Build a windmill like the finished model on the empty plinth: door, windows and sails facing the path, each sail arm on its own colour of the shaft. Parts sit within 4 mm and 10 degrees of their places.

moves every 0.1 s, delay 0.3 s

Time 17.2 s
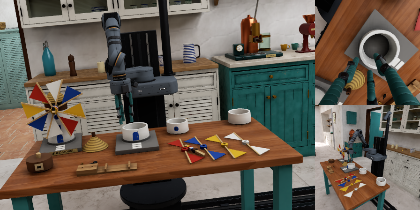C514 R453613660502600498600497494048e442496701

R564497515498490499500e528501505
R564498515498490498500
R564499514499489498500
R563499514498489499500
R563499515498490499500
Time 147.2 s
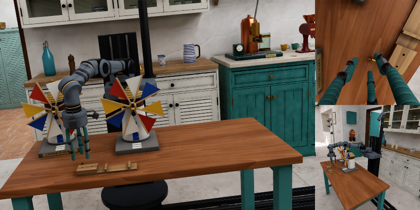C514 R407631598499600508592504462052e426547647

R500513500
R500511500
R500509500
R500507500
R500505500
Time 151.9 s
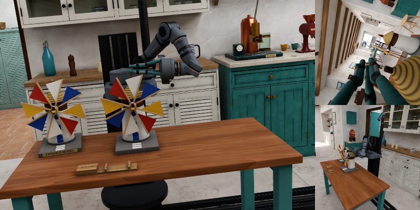C514 R465553658401492488485549586012e512514694

R495503500
R496504500
R498504500
R500505499
R500506500
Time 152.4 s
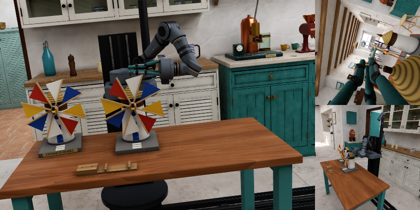C514 R463554658401493488486550586012e512513694

R500508500
R500508500
R500507500500500499500
R500505500
hold
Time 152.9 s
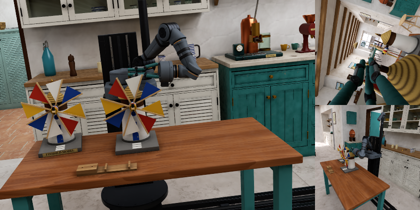C514 R463557658401493488486549586012e512515693

hold
hold
R500500500500500500512
hold
hold
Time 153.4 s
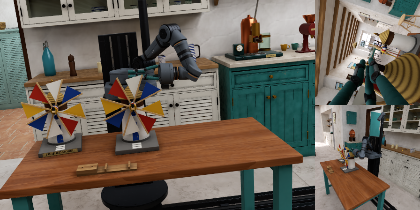C514 R463559658401494488487550586012e513516692

hold
hold
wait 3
R510501501
R519501502500500500540
R521499505500500500540
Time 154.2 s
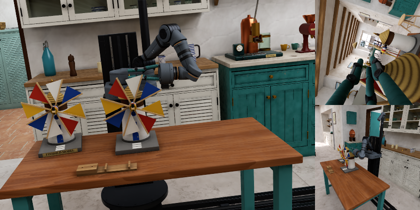C514 R463559658401494488487550586024e513516692

R519495510500500500540
R518488517500500500540
R519483522500500501535
R515483520
R509487514
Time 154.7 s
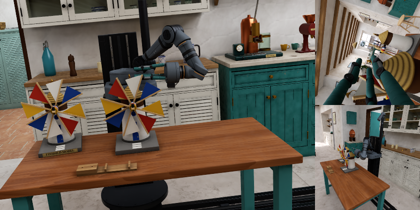C514 R471558660401494488487550586035e517518695

R503493506
R501498502
hold
R500501500500500500500
hold
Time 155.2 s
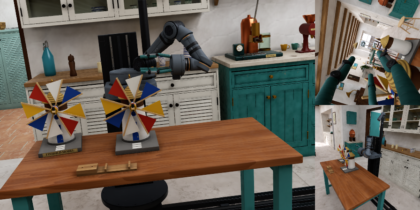C514 R478551669401493488486549586070e519513703

hold
hold
hold
hold
hold
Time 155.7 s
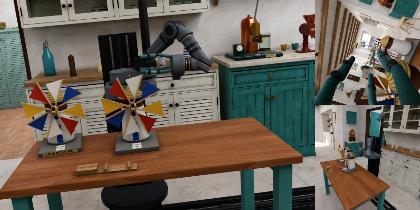C514 R478551669401493488486549586070e519514703

hold
hold
hold
hold
hold
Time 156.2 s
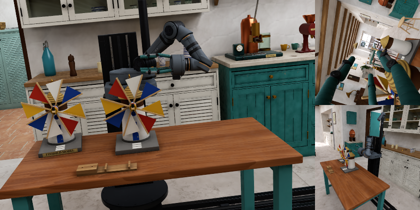C514 R478551669401493488486549586070e519514703

done
